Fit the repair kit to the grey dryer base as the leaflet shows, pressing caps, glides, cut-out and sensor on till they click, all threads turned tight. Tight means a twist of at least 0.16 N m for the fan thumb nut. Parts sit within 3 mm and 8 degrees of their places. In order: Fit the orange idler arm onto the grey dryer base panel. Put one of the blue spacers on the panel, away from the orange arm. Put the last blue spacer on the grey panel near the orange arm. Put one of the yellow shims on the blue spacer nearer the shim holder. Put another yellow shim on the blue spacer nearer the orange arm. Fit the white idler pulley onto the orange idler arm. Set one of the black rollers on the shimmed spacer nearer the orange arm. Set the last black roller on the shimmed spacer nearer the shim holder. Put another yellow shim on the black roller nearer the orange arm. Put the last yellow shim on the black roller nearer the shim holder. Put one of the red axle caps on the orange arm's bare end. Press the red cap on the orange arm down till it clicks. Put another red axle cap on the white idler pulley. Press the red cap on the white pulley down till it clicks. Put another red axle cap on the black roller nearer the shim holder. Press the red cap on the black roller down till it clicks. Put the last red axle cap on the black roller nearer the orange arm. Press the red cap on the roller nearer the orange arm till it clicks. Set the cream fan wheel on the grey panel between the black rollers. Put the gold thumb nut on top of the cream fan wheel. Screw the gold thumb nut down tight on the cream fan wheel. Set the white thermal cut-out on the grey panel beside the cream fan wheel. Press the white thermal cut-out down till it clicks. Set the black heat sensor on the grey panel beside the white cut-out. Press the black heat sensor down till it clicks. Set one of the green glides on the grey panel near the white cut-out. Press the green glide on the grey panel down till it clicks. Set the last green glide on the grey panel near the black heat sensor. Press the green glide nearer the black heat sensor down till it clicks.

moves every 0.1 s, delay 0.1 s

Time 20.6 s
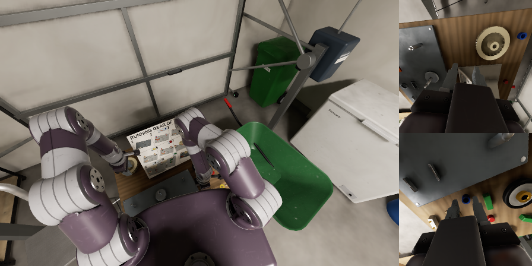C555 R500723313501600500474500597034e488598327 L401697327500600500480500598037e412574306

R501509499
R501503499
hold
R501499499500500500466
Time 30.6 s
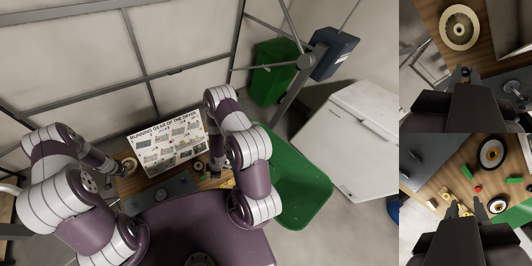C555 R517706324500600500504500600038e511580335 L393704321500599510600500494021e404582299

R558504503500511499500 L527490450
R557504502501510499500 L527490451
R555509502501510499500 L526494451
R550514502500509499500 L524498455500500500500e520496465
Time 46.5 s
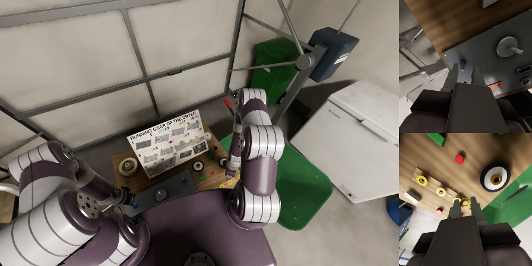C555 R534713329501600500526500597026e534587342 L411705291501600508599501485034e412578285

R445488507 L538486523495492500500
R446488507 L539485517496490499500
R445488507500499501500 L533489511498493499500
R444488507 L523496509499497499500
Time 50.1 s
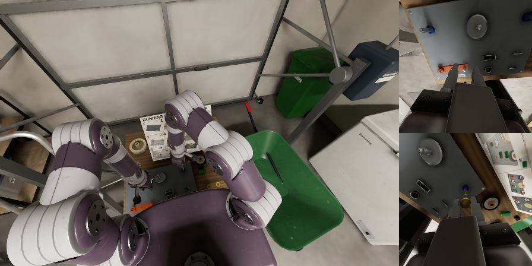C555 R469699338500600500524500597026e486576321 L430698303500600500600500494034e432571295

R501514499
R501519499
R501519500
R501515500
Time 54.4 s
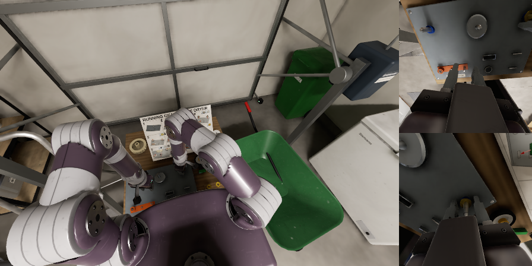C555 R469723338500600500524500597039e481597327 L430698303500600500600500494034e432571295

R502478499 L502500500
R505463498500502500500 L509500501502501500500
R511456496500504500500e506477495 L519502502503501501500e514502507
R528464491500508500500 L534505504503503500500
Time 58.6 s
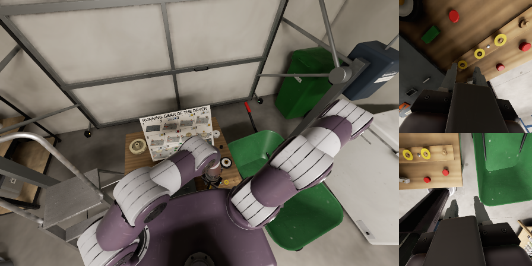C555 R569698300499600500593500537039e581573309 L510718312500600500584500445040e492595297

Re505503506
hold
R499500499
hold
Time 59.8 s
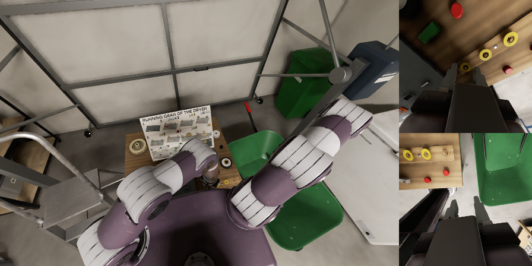C555 R569699300500600500593500537039e582573310 L507725312500600500584500445040e492600299

hold
L500499499500500499478
hold
hold
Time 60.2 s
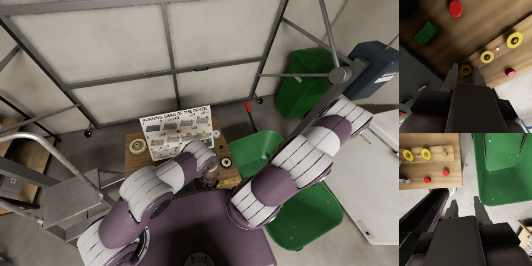C555 R569699300500600500593500537039e582573310 L507727312500600500584500445026e492602299

hold
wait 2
R496500507500499500500 L499489499
R492501516501498500503 L497478500
R487503530501495500500 L486466501
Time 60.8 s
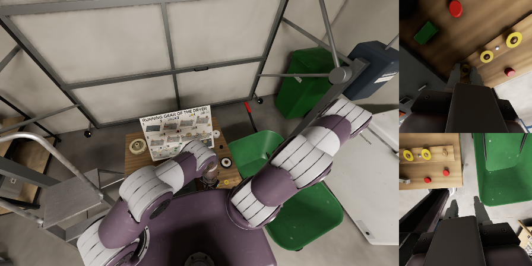C555 R569699301499600500593500537039e581573311 L507725312500600500584500445026e492601299

R482504541502492500504 L473462501
R479504548502489501500 L459468502500500501500
R479504550503488501503 L447479503
R479505551503487502500 L441488504
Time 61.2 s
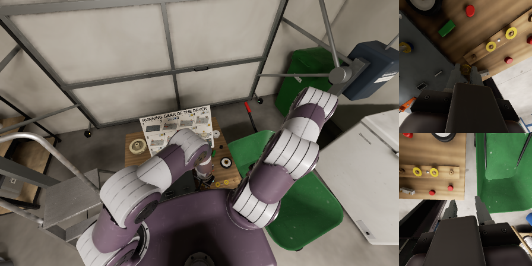C555 R562700317499600502588500547044e568574324 L498711313501600500584500445026e485587299

R479505551503487502503 L439493503
R480505550503486503500 L440495503e455494507
R480505548503486503504 L442496502
R482504541503488502500 L449496502e455498494
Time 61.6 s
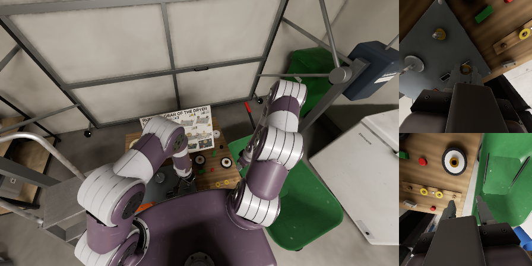C555 R554703338496600504578500563050e556575334 L474708314500600500584500445026e469581305

R485503534503490502500e491503511 L457496502e461499489
R486502530502490503503e496503505 L462496502e466499489
R487502527501491502500e495504505 L464497500e471499495
R489502526501492501500 L467497501
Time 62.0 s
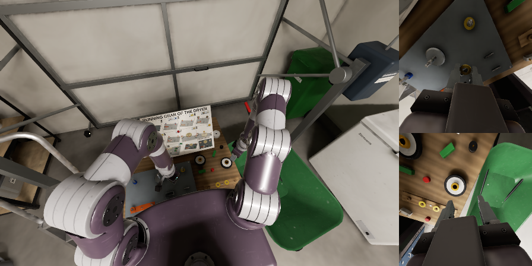C555 R548705354493600506567500574057e551578341 L456706316500600500584500445026e453580302

R489502526501492501500 L468497501
R489502525501492502503 L468497502
R487502532501490502500 L459496502
R484503541501488502503 L448496502
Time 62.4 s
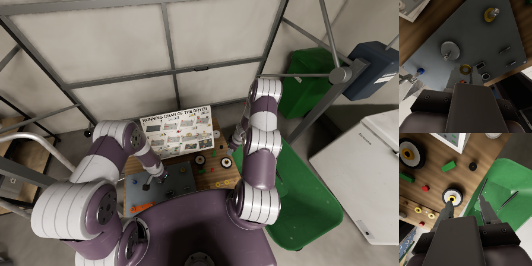C555 R543706365490599507558500582060e547581344 L443705317500600500584500445026e442580302

R481504547501487502500 L441495502
R479505549501487502500 L438495502
R479505549502487502500 L439496502
R480505549502488503505 L440499502
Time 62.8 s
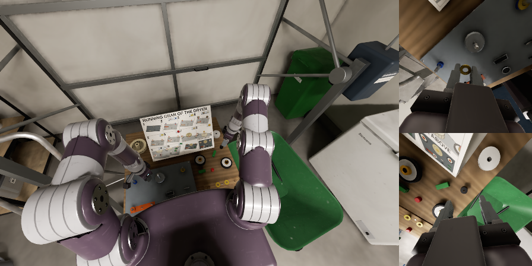C555 R536708384486599506542501591063e541590348 L422703319501600500584499445026e426579301

R481509547502489503500 L452506501
R483516543502491502500 L466513500
R488520530502493502500 L482515500
R494520513 L493511500
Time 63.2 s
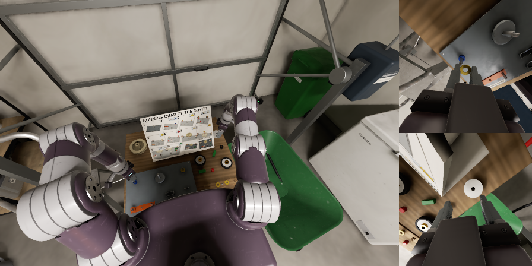C555 R528712404482598504527501596068e537607351 L402706320501600500584499445026e413582299

R498512503501499501500 L499506499
R500505499 L500503498
hold
R500499499
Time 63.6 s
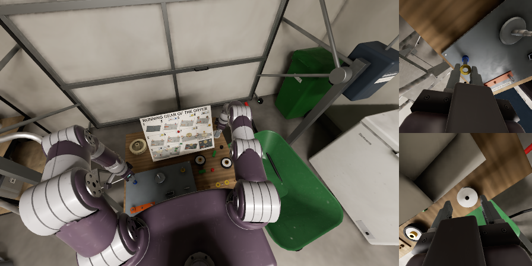C555 R527718407481598504524501597068e536617351 L400709320500600500584500445026e411586300

hold
hold
hold
hold
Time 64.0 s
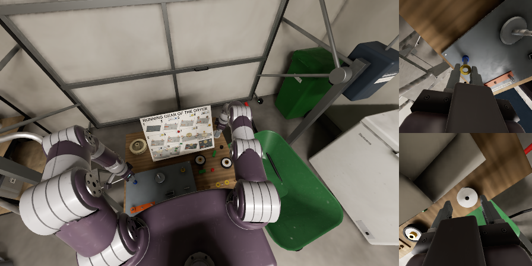C555 R527718407481598504524500597068e536617351 L400710320500600500584500445026e411586300

hold
hold
R501498498 L501499499
hold
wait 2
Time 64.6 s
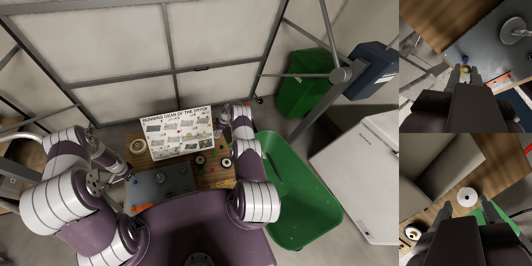C555 R527718407481598504524500597068e537616351 L401709320500600500584500445026e411586300

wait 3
L499504498
L499510497
L499515498
L499515499
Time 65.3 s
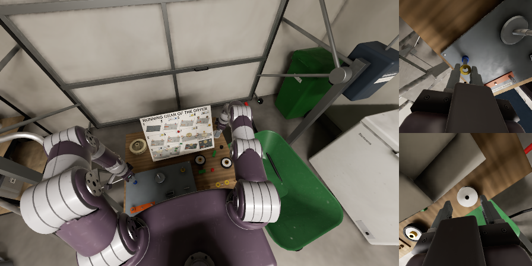C555 R527718407481598504524500597068e536616351 L400711319500600500584500445026e411588301

L500509499
L500503499
hold
hold
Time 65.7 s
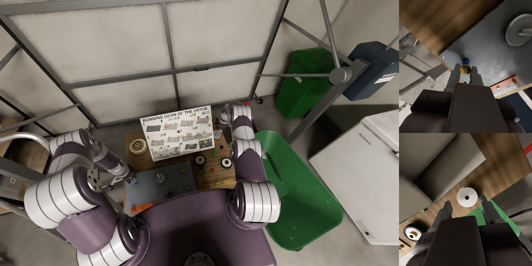C555 R527718407481598504524500597068e537616351 L400716319500600500584500445026e410592302

L500511499
L500522499
L500521499
L500512499
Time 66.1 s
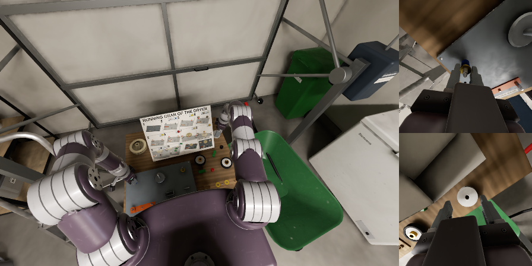C555 R527718407481598504524500597068e536616352 L400721319500600499584499445026e409596303

hold
L501501499
hold
hold
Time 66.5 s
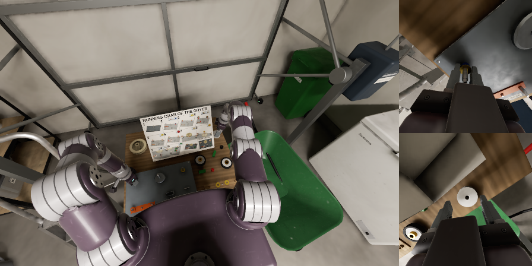C555 R527718407481598504524500597068e536616351 L400724319500600500584500445026e409599304

L500500499500500500513
hold
hold
hold
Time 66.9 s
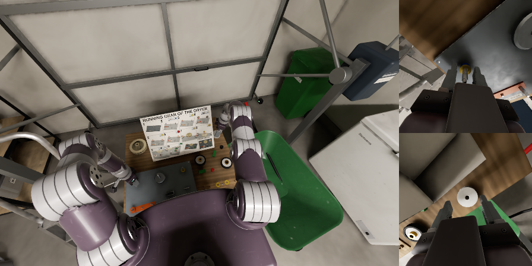C555 R527718407481598504524500597068e537617351 L400724319500600500584500445039e409599304

hold
hold
R502507501501500502500
R503515502501500504500
R503517501
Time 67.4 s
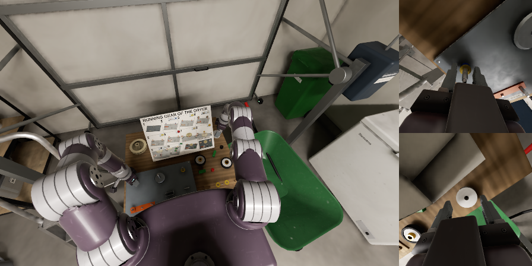C555 R528720408479598505524500597068e537618351 L400724319500600500584500445039e409599304

R501515500
R500514499
R500513499501500500500
R500508499
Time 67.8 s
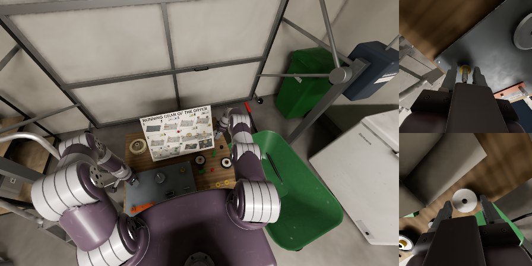C555 R528727408477597505524501597068e538628350 L400724319500600500584500445039e409599304

hold
hold
R500499498500500500460
R500499498500500500460
